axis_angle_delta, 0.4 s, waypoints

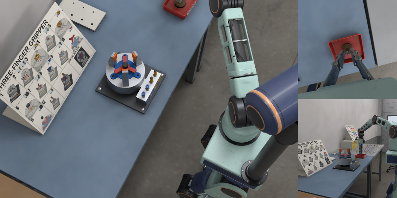R 491 -492 68, 0 0 -100, -6 -100 0, 25. Base. Camera 49 682 1849, 17 -35 -92, -89 -47 1

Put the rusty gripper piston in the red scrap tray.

position: 0.0 0.0 0.6; gripper: 2.8
base: 0.0 0.0 0.0
